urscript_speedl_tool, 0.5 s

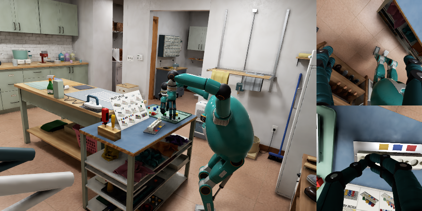R 90 630 1872, 0 100 1, -25 1 -97, 3, tips 0 -11 146, 12 9 147, -12 9 147. L 104 441 1288, 0 100 0, -17 0 98, 126, tips 0 75 145, 12 -74 147, -12 -74 147. Base. Camera 1597, 2 29 96, 100 -7 0

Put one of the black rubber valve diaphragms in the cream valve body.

speedl(in_tool([-0.096, 0.184, -0.054, -0.01, -0.02, -1.86]), a=5) # right
rq_move(255) # right
set_thumb([0.000, 0.000, 0.000]) # right
set_index([0.000, 0.000, 0.000]) # right
set_middle([0.000, 0.000, 0.000]) # right
speedl(in_tool([0.000, 0.000, 0.000, 0.00, 0.00, 0.00]), a=5) # left
rq_move(0) # left
set_thumb([0.000, 0.000, 0.000]) # left
set_index([0.000, 0.000, 0.000]) # left
set_middle([0.000, 0.000, 0.000]) # left
set_base([0.000, 0.000, 0.000])
